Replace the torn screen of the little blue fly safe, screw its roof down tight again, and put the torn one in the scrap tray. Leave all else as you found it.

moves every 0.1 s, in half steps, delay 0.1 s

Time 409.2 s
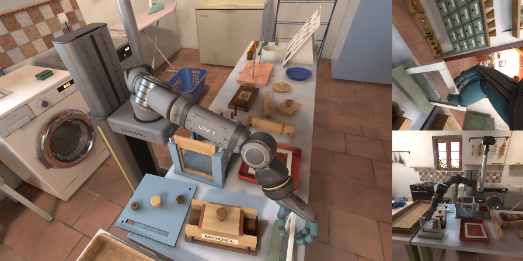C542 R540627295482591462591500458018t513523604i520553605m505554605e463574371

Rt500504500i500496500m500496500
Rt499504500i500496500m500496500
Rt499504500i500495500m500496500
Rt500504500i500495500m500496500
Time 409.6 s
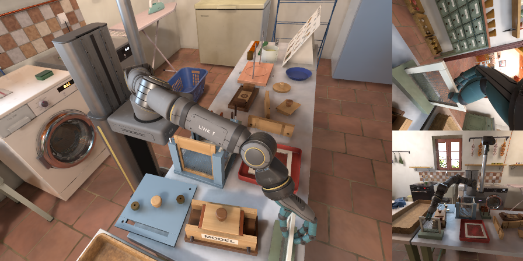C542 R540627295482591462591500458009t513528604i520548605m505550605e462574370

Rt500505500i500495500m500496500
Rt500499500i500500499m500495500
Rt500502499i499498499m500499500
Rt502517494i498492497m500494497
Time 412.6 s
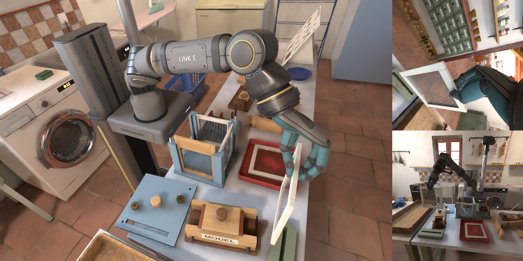C542 R533575304482591462591500458002t512531604i520545605m505545605e460555378

hold
Rt506538476m498481487
hold
hold
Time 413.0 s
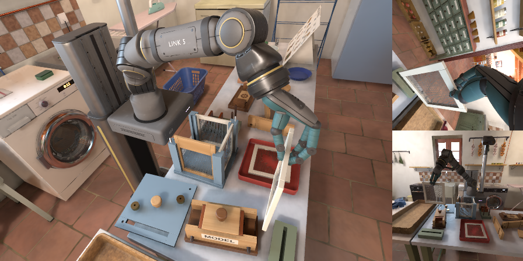C542 R530571307482591462591500458002t512531604i520545605m505545605e455551380

B499500500
B494503500
B484508500
B472514500
B461519500
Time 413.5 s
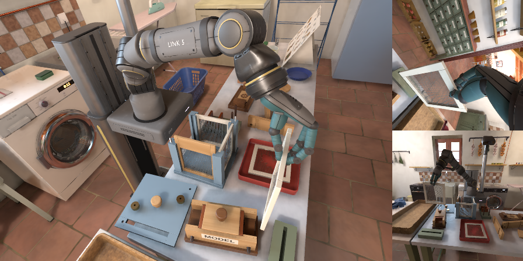C542 R529572308482591462591501458002t512531604i520545605m505545605e454551382

B452524500
B445527500
B440530500
B437531500
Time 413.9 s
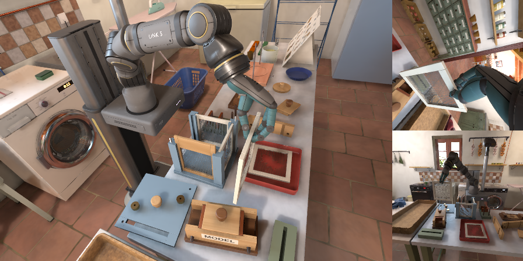C542 R516571324482591462591500458002t512531604i520545605m505545605e441551397

B437531500
B440529500
B446526499
B454523499
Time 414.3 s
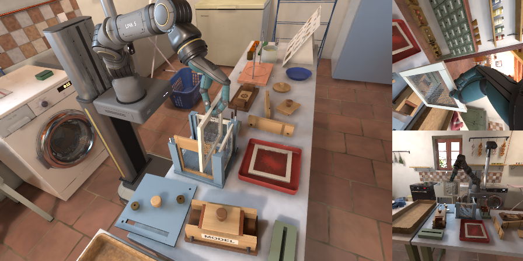C542 R499571346482591462591500458002t512531604i520545605m505545605e424551419

B463518500
B474513500
B486507500
hold
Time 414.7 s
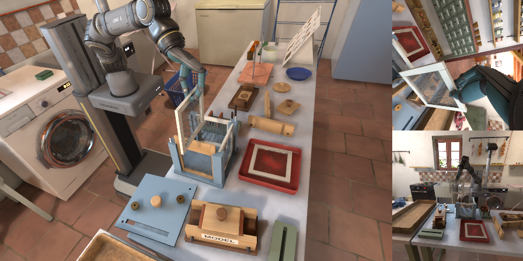C542 R487571360482591462591500458002t512531604i520545605m505545605e413551432

hold
hold
hold
hold
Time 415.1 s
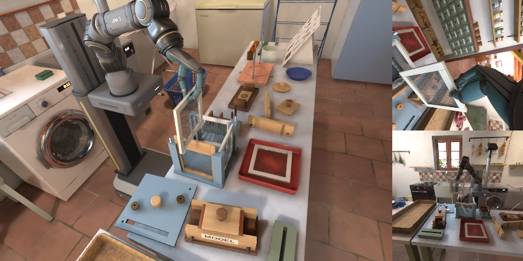C542 R487571360482591462591500458002t512531604i520545605m505545605e412551433

hold
R500500503
R496498515
R491498534500500497500
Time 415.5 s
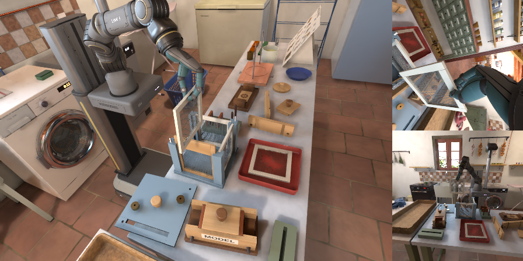C542 R487571361482591462591500458002t512531604i520545605m505545605e412551433

R482498562
R475500586501498496500
R466504606501498496500
R460508617503498494500e415432574
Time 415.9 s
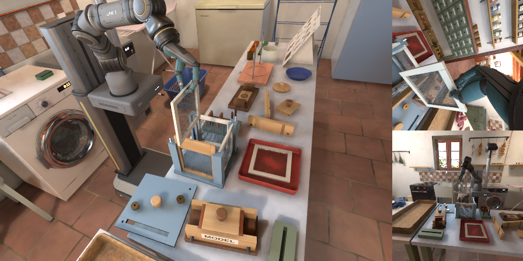C542 R484571370484591462591498458002t512531604i520545605m505545605e404545437

R457516614e422438581
R459526604503500497500
R471534576
R481538546
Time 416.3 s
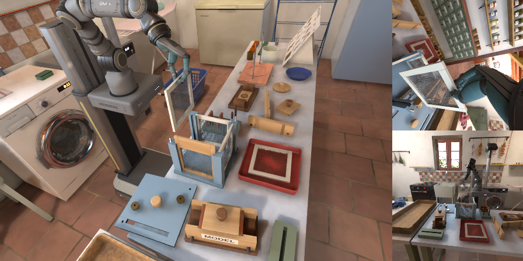C542 R478573387487591462591496459002t512531604i520545605m505545605e391535449

R493530521503500500500i495479489
hold
hold
hold
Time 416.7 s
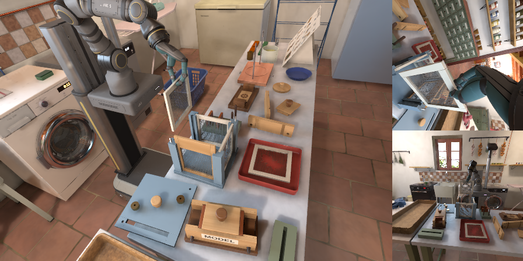C542 R476578391487592463591496459002t512531604i520545606m505545605e389532454

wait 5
R501498499
hold
hold
R501500499
hold
R500502497
R497510497
R494522497500500497500
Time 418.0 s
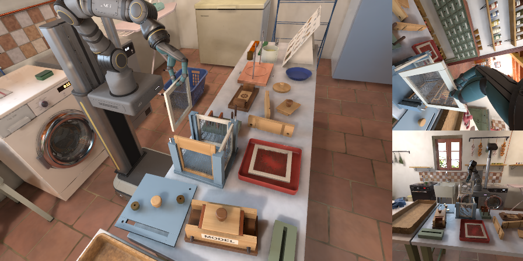C542 R477578391487592463591497459002t512531604i520545606m505545605e389532454

R494534497
R496540499
R500540500
R500532500
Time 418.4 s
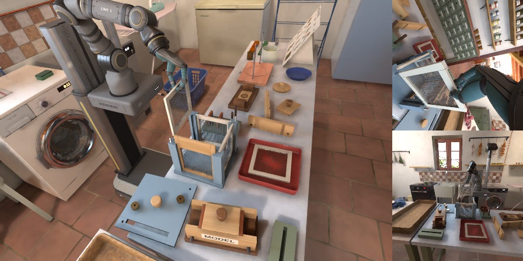C542 R476583391488592463591495459002t512531604i520545606m505545605e388532454

R500520500
hold
hold
hold
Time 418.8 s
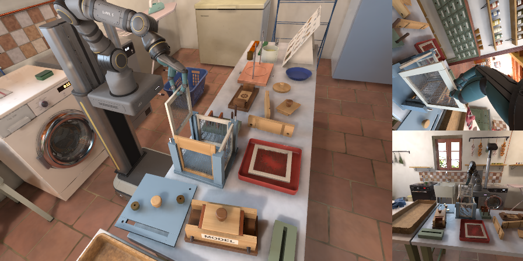C542 R476586391488592463591495459002t512531604i520545606m505545605e389532454

R501500499
Rt506537477m498480486
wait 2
R500506500
R500512500501502501500
R500518500
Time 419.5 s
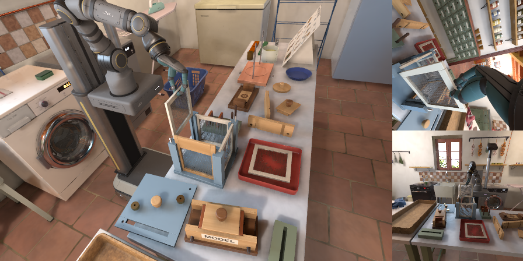C542 R476586391488592463591495459002t512531604i520545606m505545605e389532454

R503518500
R503514500500500500500
hold
R500504500
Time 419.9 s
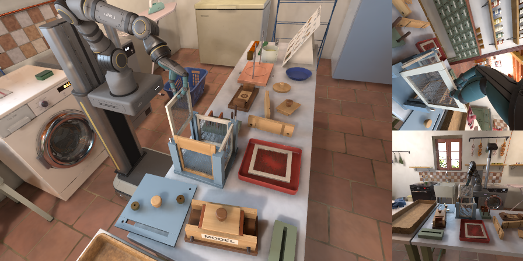C542 R476589391487592464591496458002t512531604i520545606m505545605e390532454

hold
hold
hold
R500516500
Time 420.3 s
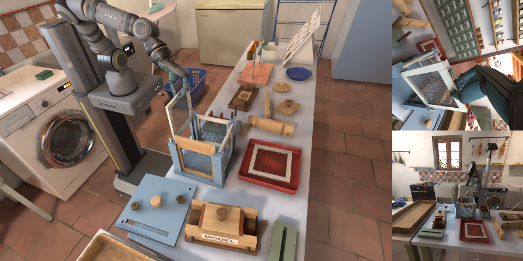C542 R476590391487592463591496458002t512531604i520545606m505545605e390532454

R500536500
R501562499
R501580499e517506489
R501590499e521508485
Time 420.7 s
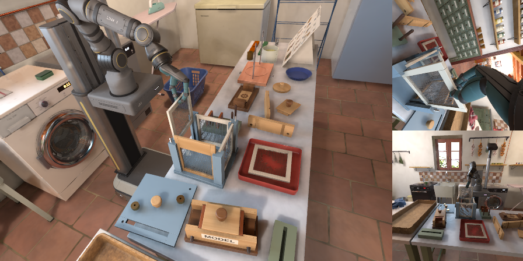C542 R476595391487592463591496458002t512531604i520545606m505545605e390532454

R500596500e524510482
R500596500
R500596500
R501590501
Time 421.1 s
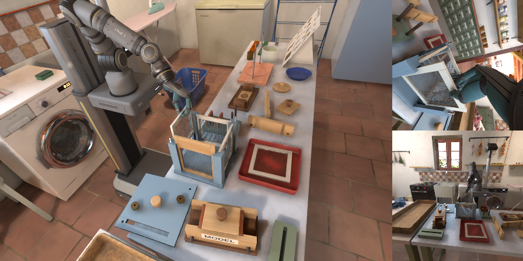C542 R476610391487592463591496458002t512531604i520545606m505545605e394533451

R500580500
R500564500
R500546500
hold
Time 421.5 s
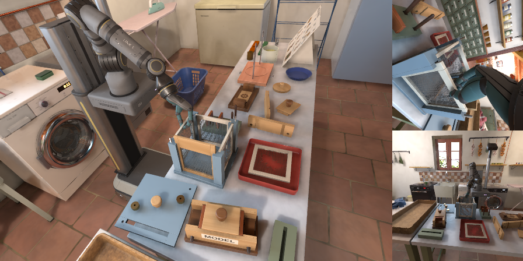C542 R476622391487592463591496458002t512531604i520545606m505545605e399535448

R500512500
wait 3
Rt504529485i496484492m499485490
Rt501511496i499494498m500494497
Rt500499500i500501500m500501500
Rt500499500i500501500m500501500
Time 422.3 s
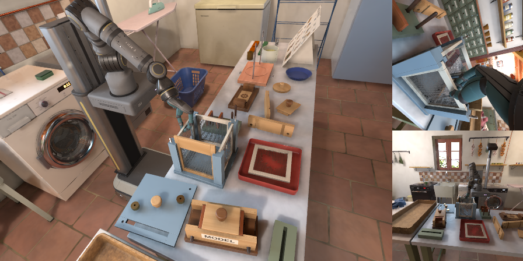C542 R476625391487592463591496458002t512531604i520545606m505546605e400536447

Rt500499500i500502500m500502500
Rt500498500i500502500m500502500
Rt500495500i500507500m500505500
Rt501489500i499512499m500511500
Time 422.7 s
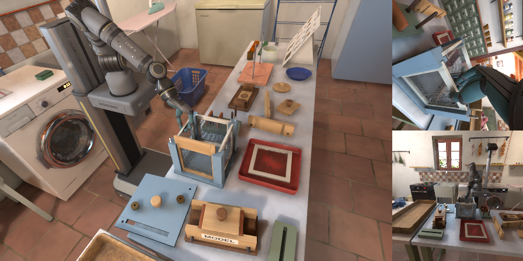C542 R476625391487592463591496458008t512528604i520548606m505549605e400536447

Ri500512499m500511500
R500498500
Rm500504500
Rt500499500
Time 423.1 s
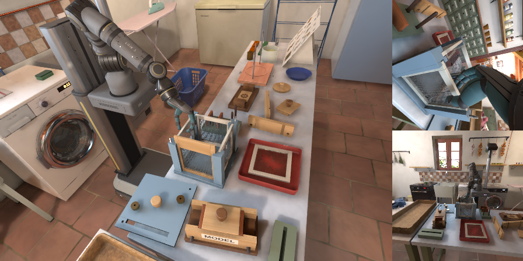C542 R476625391487592463591496458029t513518604i520560605m505560605e400536447

hold
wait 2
R501484499t500497500i500503500m500503500
R501466499t500492500i500508500m500509500
R500432497501502499500t500486500i500514500m500514500e481482527
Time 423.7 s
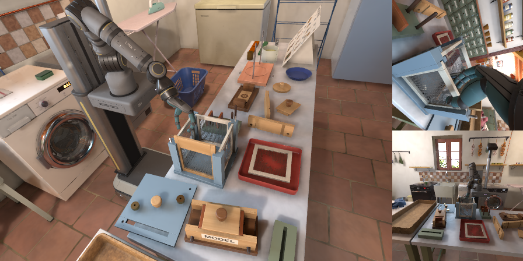C542 R476624391487592463591496458033t513517604i520562605m505562605e400536447

R499408493t500484500i500516500m500516500e468482528
R492398469507508496500
R485406439510512493500
R473434406513516490500
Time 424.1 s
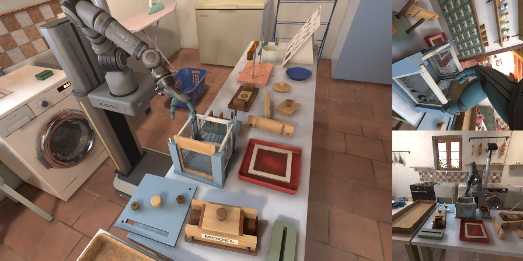C542 R475610389487593465590495456065t513501605i520579605m505578605e396534451

R464462382514518489500
R454486369514518489500
R447498365514518489500e469566422
R438508367513518487500e471570427
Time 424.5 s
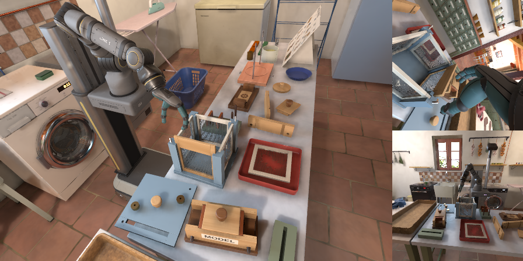C542 R470604372490596474585494447068t513499604i520579605m505579605e390539442

R436520373511518489500e474574433
R433540382510518487500
R434560391510518487500
R439584406510518487500
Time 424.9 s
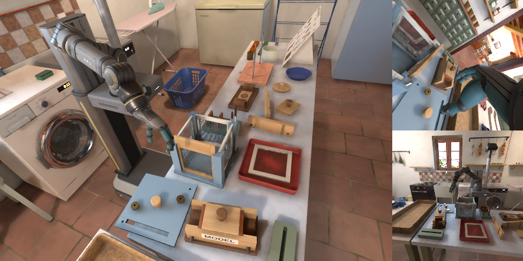C542 R460607353494598481579493439068t513499604i520580605m505579605e386550431

R447602423510518487500
R459618440510518487500
R468628456510518487500
R476630470509518486500e498570472
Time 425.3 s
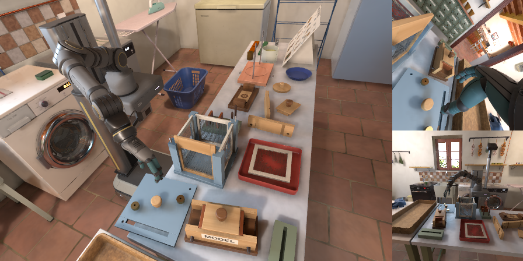C542 R452623341500599487572492431068t513499604i520580605m505579605e385562424

R485626481507516487500e499566476
R490604490506514489500
R496580496504510493500
R499548499
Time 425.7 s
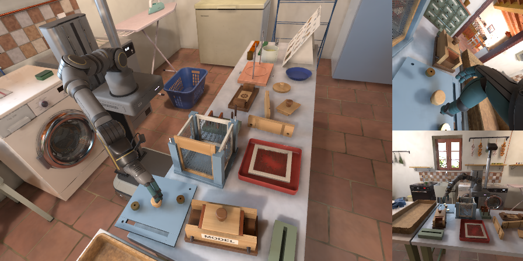C542 R450642337505600492565490425068t513499604i520580605m505579605e385573420

hold
hold
hold
hold
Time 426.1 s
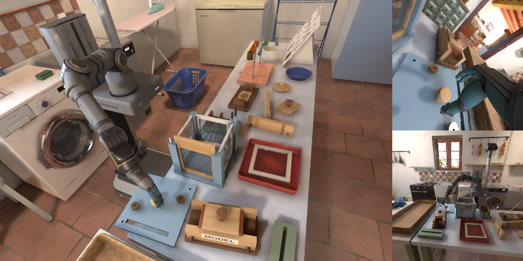C542 R449647337506599492564490424068t513499604i520580605m505579605e385575419

R501514501t500506500i500494500m500495500
R501530501
R500548503500498500500i500494500m500495500
R499556501t500505500i500494500m500495500
R499552501t500505500i500494500m500495500
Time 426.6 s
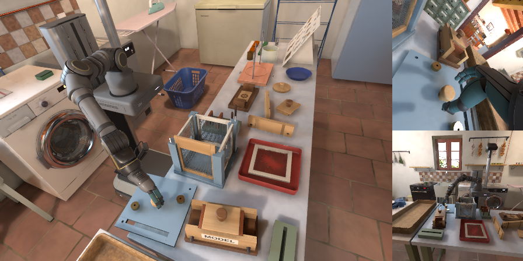C542 R449651338506600492564490424057t513504604i520573605m505574605e386577419

R500542500t500505500i500494500m500495500
R501528501t500505500i500494500m500495500
Rt500505500i500495500m500495500
Rt500505500i500495500m500495500
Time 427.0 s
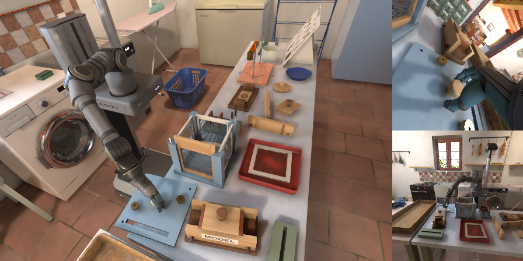C542 R449658338506599492565490424045t513510604i520566605m505568605e386581418

Rt500504500i500495500m500495500
Rt500504500i500495500m500495500
Rt500504500i500496500m500495500
Rt500504500i500498500m500495500
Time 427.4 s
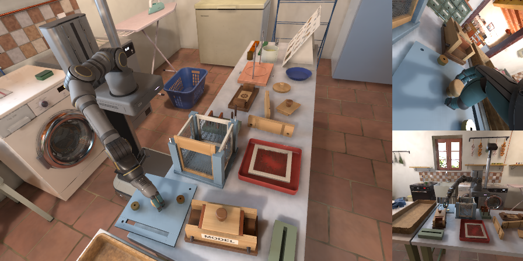C542 R449658338506599492565490424034t513515604i520561605m505562605e386582418

Rt500504500i500501500m500495500
Rt500504500m500495500
Rt500504500m500495500
Rt500504500m500495500
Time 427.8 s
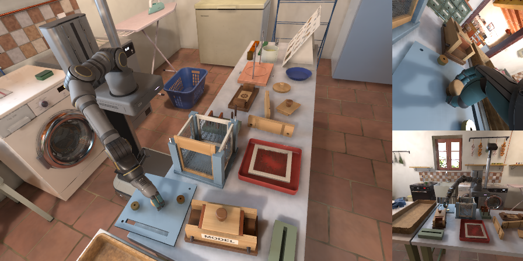C542 R449658338506599492565490424027t513519604i520561605m505557605e386582418

Rt500504500m500497500
Rt500506499i499497500m500497499
Rt501512497i499494499m500495497
Rt501515495i499492498m500493496
Rt501515495m500492496
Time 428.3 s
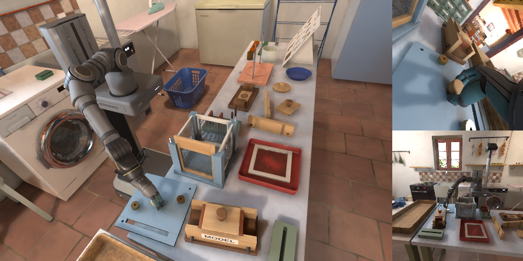C542 R449658338506600492565490424022t513523604i520559605m505554605e386582418

Rt501515495i499493498
Rt501515496i499492499m499491497
hold
hold
hold
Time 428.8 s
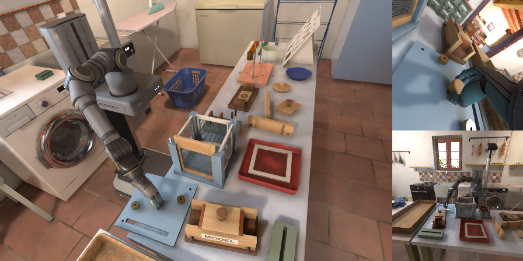C542 R449658338506599492565490424020t513524604i520558605m505554605e387582418

hold
hold
hold
R500494503
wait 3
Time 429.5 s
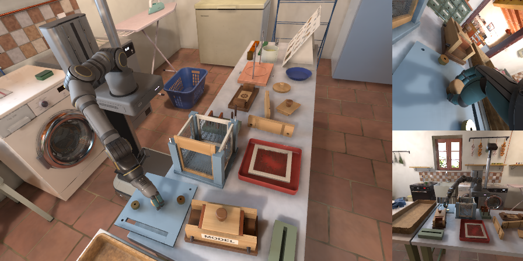C542 R449658338506599492565490424020t513524604i520558605m505553605e386581418

Rt500516495
hold
hold
R500486500
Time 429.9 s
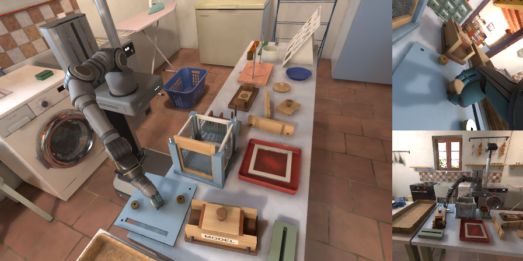C542 R449658338506599492565490424019t513524604i520558605m505553605e386581418

R500474500
R500454500
R501436501
R501432501t502518494i499491497m500491496
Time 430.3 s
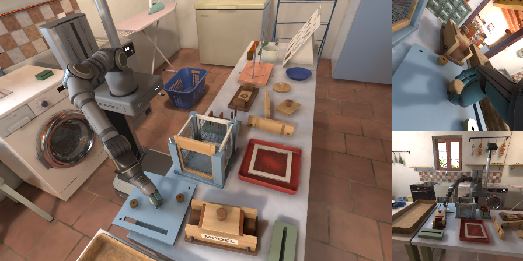C542 R449654338506599492565490424019t512524604i520558605m505553605e386580418

R500440500t502521493i499490497m500489496
R500460500t502523492i499488497m500488495
hold
R501490501i498489497
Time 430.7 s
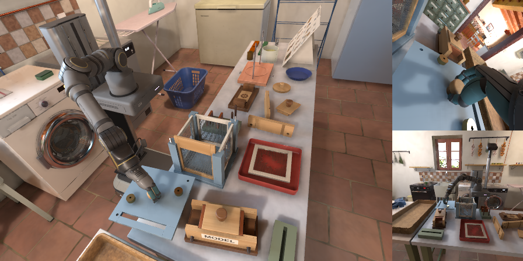C542 R449646338506599492565490424018t512525604i520557605m505553605e385575419

hold
hold
hold
hold
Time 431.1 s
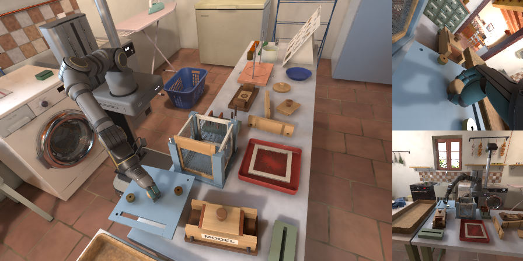C542 R449645338506599492565490424018t512524604i520557605m505553605e385574420

hold
R500498500
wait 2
R501476501
R501452501e489486505
R501414501e486470511
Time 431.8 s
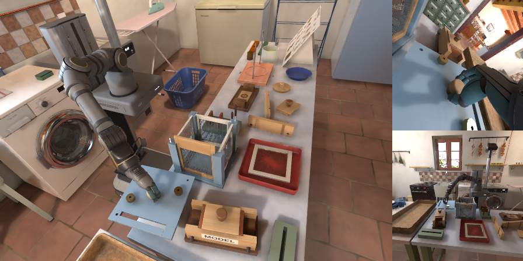C542 R449645338506600492565490424018t512524604i520557605m505553605e385574420

R500384500e487460515
R500360500
R501348501t503523491
R501344501
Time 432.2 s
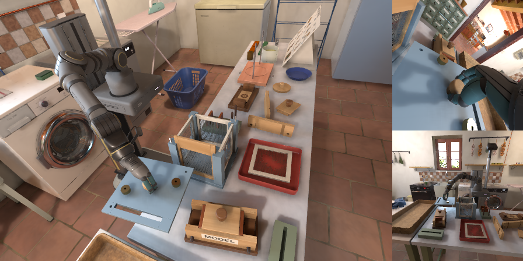C542 R449630338506599492565490424018t512524604i520557605m505553605e383569422

R507352507
R535388527500502500500
R570430555501504499500
R598468581501508499500e535444530
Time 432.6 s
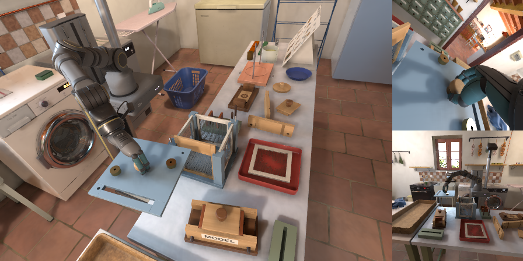C542 R450608338506599492565490424018t513525604i520558605m505553605e384560425

R609488595501510499500e542442535
R610496605501510499500e546440539
R607498611501510499500e553440543
R600500612501510499500e554444548
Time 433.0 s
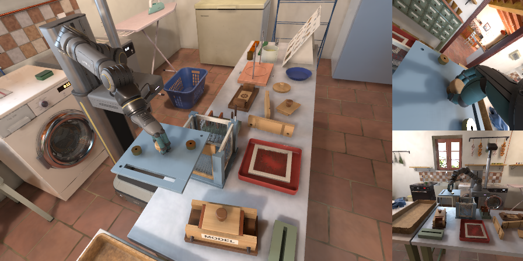C542 R466604352506600492561490421018t513525604i520558605m505553605e390551430

R592502609500510500500e554452548
R572504592
R553504572500506500500
R530502543
